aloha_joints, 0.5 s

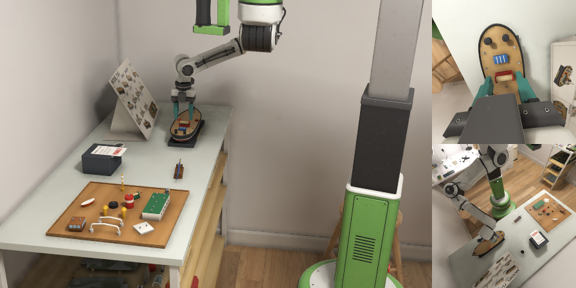R joints 82 81 -116 111 71 -69 -69, 720 -264 951, 0 0 -100, 97 25 0, 51. Torso joints 576. Base. Camera -148 1606 1692, 33 -86 -39, -93 -37 2
[1.432, 1.415, -2.033, 1.944, 1.239, -1.209, -1.209, 0.55, 0.576, 0.000, 0.000, 0.000]

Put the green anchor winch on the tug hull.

[1.337, 1.395, -2.083, 2.169, 1.116, -1.266, -1.053, 0.48, 0.575, 0.000, 0.000, 0.000]
